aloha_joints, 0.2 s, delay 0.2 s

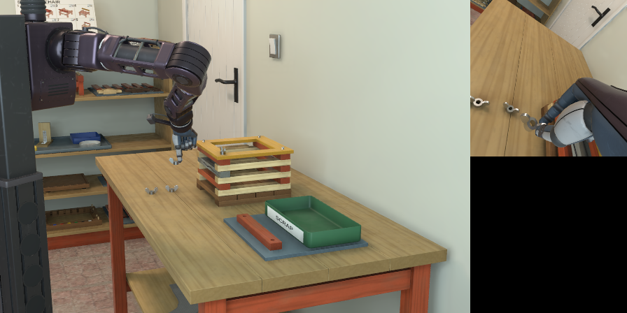R joints 79 85 -117 132 34 -31 46, 352 -235 120, 0 4 -100, 88 48 2, 0, tips 13 31 105, 14 43 106, 6 37 56, -8 34 50, -18 34 45. Torso joints 715. Base. Camera -1029 -1426 544, 79 57 -23, 58 -81 -1
[1.385, 1.486, -2.045, 2.308, 0.590, -0.535, 0.802, 0.00, 0.013, 0.031, 0.105, 0.014, 0.043, 0.106, 0.006, 0.037, 0.056, -0.008, 0.034, 0.050, -0.018, 0.034, 0.045, 0.715, 0.000, 0.000, 0.000]

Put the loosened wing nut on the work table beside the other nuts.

[1.226, 1.340, -2.114, 2.139, 0.129, -0.433, 1.207, 0.00, 0.013, 0.038, 0.103, 0.015, 0.036, 0.104, 0.006, 0.037, 0.056, -0.008, 0.034, 0.050, -0.018, 0.034, 0.045, 0.714, 0.000, 0.000, 0.000]
